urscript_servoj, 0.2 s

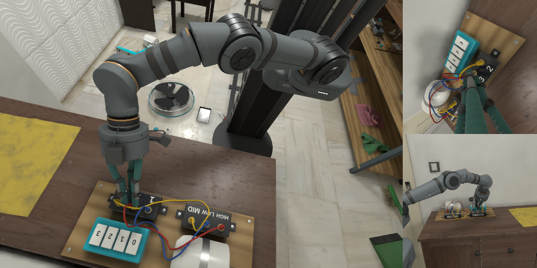R joints 3 58 66 43 18 75 -79, 636 -419 86, 59 12 -80, -23 -93 -30, 14. Torso joints 706. Camera 709 -266 594, -52 -3 -85, -20 98 9
servoj([0.0512, 1.0151, 1.1577, 0.7517, 0.3185, 1.3176, -1.3784])
rq_move(227)
set_torso([0.706])

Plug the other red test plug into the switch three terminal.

servoj([0.0529, 1.0138, 1.1646, 0.7497, 0.3236, 1.3136, -1.3818])
rq_move(255)
